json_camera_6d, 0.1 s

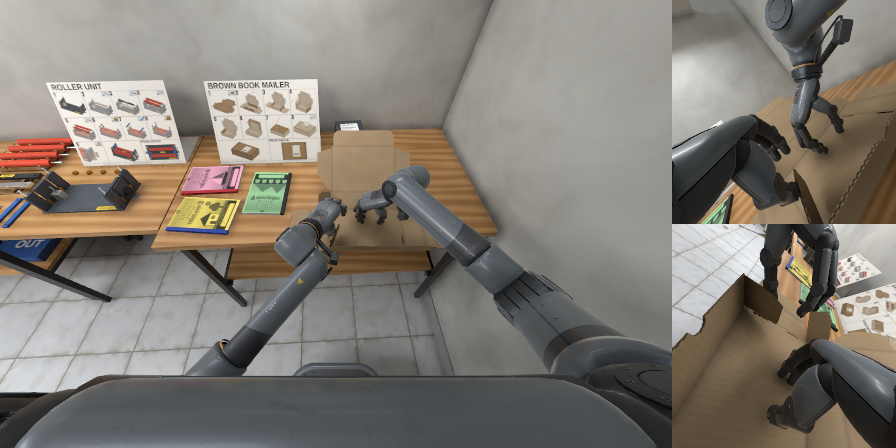R 117 -15 783, 12 54 83, -95 -19 26, 40, tips 17 19 123, 26 75 125, 6 75 124, -15 76 121. L 2 -9 706, 21 17 96, -38 92 -9, 41, tips 16 -18 123, 26 -75 125, 6 -75 125, -15 -75 121. Base. Head 0 54. Camera 648, 0 -59 -81
{"right": {"position": [0.117, -0.015, 0.783], "rotation": [-0.299, 0.819, -0.489, -0.947, -0.191, 0.260], "gripper": 0.040, "thumb": [0.017, 0.019, 0.123], "index": [0.026, 0.075, 0.125], "middle": [0.006, 0.075, 0.124], "ring": [-0.015, 0.076, 0.121]}, "left": {"position": [0.002, -0.009, 0.706], "rotation": [0.902, 0.348, -0.256, -0.380, 0.921, -0.086], "gripper": 0.041, "thumb": [0.016, -0.018, 0.123], "index": [0.026, -0.075, 0.125], "middle": [0.006, -0.075, 0.125], "ring": [-0.015, -0.075, 0.121]}, "base": [0.000, 0.000, 0.000], "head": [-0.001, 0.944]}

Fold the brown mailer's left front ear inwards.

{"right": {"position": [0.121, -0.008, 0.789], "rotation": [-0.299, 0.818, -0.491, -0.944, -0.179, 0.278], "gripper": 0.040, "thumb": [0.017, 0.019, 0.123], "index": [0.026, 0.075, 0.125], "middle": [0.006, 0.075, 0.124], "ring": [-0.016, 0.076, 0.121]}, "left": {"position": [0.013, -0.007, 0.706], "rotation": [0.902, 0.348, -0.256, -0.379, 0.922, -0.084], "gripper": 0.039, "thumb": [0.017, -0.019, 0.124], "index": [0.027, -0.075, 0.125], "middle": [0.006, -0.075, 0.125], "ring": [-0.016, -0.075, 0.121]}, "base": [0.000, 0.000, 0.000], "head": [-0.002, 0.944]}
